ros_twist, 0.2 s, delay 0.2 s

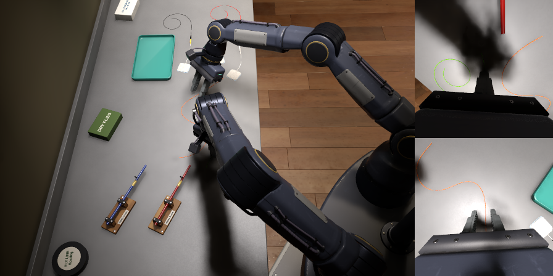R 698 -103 23, 14 45 -88, 96 -29 0, 30. L 523 60 12, 0 0 -100, 100 -7 0, 0. Camera 165 536 1011, 34 -43 -84, -82 -57 -5

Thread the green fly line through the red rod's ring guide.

right_twist: {linear: {x: -0.146, y: 0.073, z: 0.108}, angular: {x: 0.00, y: -0.43, z: 0.42}}
right_gripper: {position: 0.030}
left_twist: {linear: {x: 0.000, y: 0.015, z: 0.071}, angular: {x: 0.00, y: 0.00, z: 0.00}}
left_gripper: {position: 0.000}
